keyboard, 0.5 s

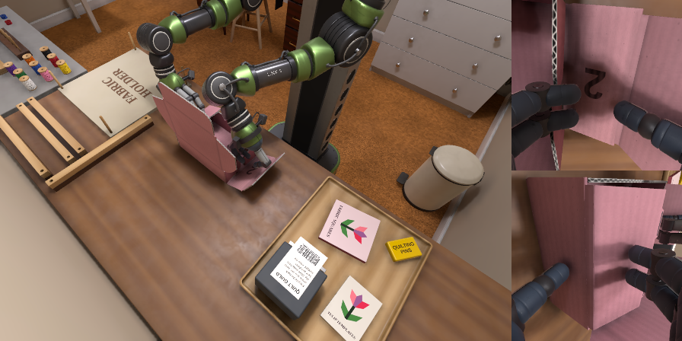R -186 612 588, 56 60 -57, 53 -79 -32, 52, tips 0 -34 146, 12 36 147, -12 33 146. L -7 634 426, 10 99 -9, 75 -13 -64, 27, tips 0 22 129, 12 -21 131, -12 -22 131. Base. Camera 690, 1 84 54, 100 -1 0

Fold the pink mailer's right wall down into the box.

R> d7 f16 s6 i13 e2 j15 x10 thumb 0 7 -1 index 0 -3 0 middle 0 -4 0 L> z4
